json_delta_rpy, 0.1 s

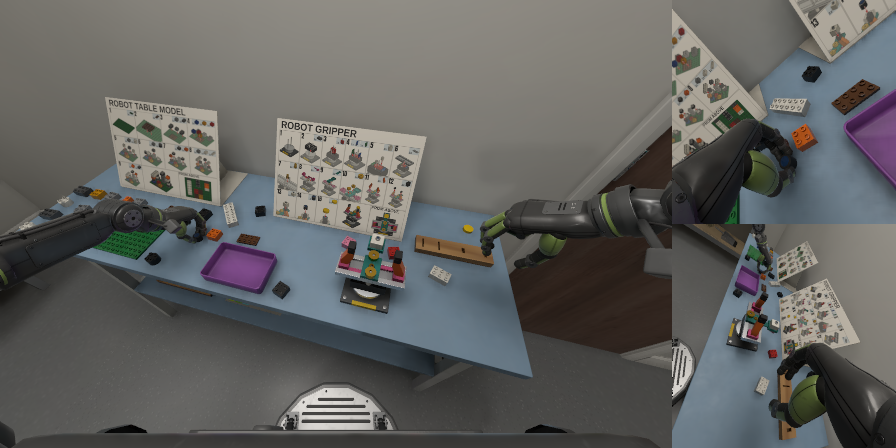R 343 -307 1042, 2 -1 -100, 64 77 0, 37, tips 15 21 124, 24 73 126, 6 73 125, -10 40 66, -21 39 60. L 545 420 840, 0 1 -100, -97 25 0, 14, tips 15 -34 123, 24 -63 125, 6 -63 125, -10 -41 62, -21 -39 56. Base. Head 0 49. Camera 100 0 1404, 66 0 -75, 0 -100 0

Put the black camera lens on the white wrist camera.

{"left": {"grip": 0.00, "ring": {"ring_x": -0.5, "ring_y": 0.0, "ring_z": -1.3}, "little": {"little_x": -0.5, "little_y": 0.0, "little_z": -1.7}}}
